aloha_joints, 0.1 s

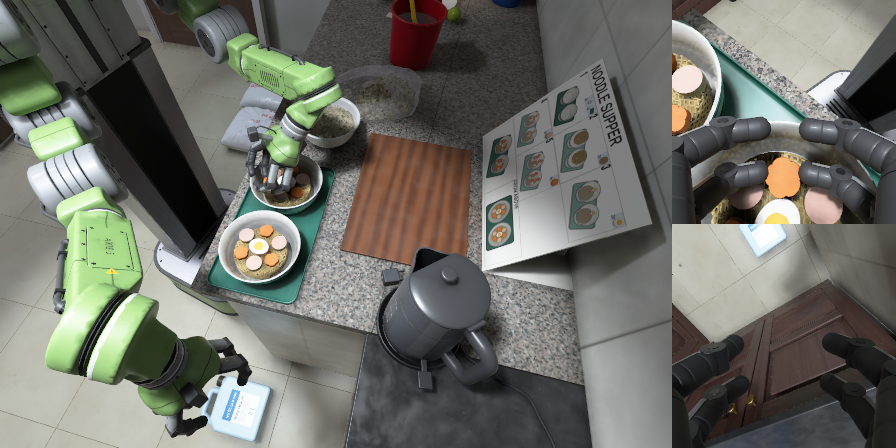R joints 28 -1 80 35 135 130 32, 533 -425 914, 16 -5 -99, 28 96 0, 59, tips 18 -38 147, 18 37 147, -18 37 147, -18 -37 147. L joints -17 -35 95 40 95 -144 46, 346 -35 873, -38 -49 -79, -79 62 -1, 18, tips 18 17 131, 18 -17 131, -18 -19 131, -18 19 132. Torso joints 658. Base. Camera 714 -385 1488, -23 46 -86, 89 45 1
[-0.293, -0.602, 1.651, 0.700, 1.654, -2.507, 0.800, 0.15, 0.018, 0.017, 0.131, 0.018, -0.017, 0.131, -0.018, -0.019, 0.131, -0.018, 0.019, 0.132, 0.481, -0.022, 1.389, 0.605, 2.358, 2.266, 0.562, 0.47, 0.018, -0.038, 0.147, 0.018, 0.037, 0.147, -0.018, 0.037, 0.147, -0.018, -0.037, 0.147, 0.658, 0.000, 0.000, 0.000]

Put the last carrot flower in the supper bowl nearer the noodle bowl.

[-0.301, -0.595, 1.592, 0.722, 1.620, -2.462, 0.755, 0.15, 0.018, 0.017, 0.131, 0.018, -0.017, 0.131, -0.018, -0.011, 0.128, -0.018, 0.012, 0.128, 0.480, -0.021, 1.387, 0.605, 2.359, 2.264, 0.563, 0.47, 0.018, -0.038, 0.147, 0.018, 0.038, 0.147, -0.018, 0.038, 0.147, -0.018, -0.038, 0.147, 0.658, 0.000, 0.000, 0.000]
